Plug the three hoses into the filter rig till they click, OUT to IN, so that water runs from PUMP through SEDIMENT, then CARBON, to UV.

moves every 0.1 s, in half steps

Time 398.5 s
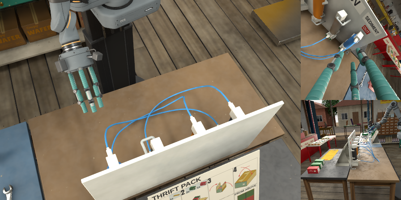C560 R452713370529564429524423441050e430616453

hold
hold
hold
hold
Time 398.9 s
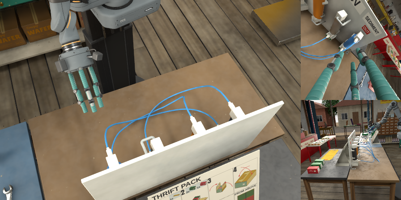C560 R452713370529564429524423441050e430616453

done
